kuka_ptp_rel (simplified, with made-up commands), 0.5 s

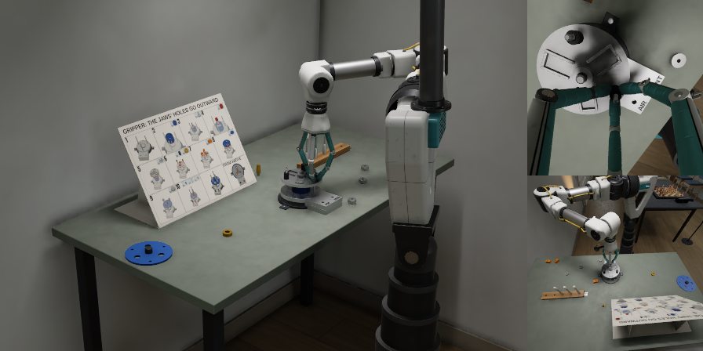R joints 83 90 -83 122 -93 86 58, 357 -372 89, 0 0 -100, -91 42 0, 9, tips 0 -11 199, 11 5 199, -8 4 199. Torso joints 304. Base. Camera -204 1749 1043, 29 -87 -40, -95 -32 1

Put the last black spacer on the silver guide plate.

PTP_REL {A1 0.11, A2 -0.03, A3 0.12, A4 0.00, A5 0.11, A6 0.18, A7 0.01}
GRIP(26.9)
SET_thumb({thumb_x 0.0, thumb_y -20.2, thumb_z 3.8})
SET_index({index_x 19.6, index_y 13.7, index_z 4.9})
SET_middle({middle_x -21.8, middle_y 15.8, middle_z 6.0})
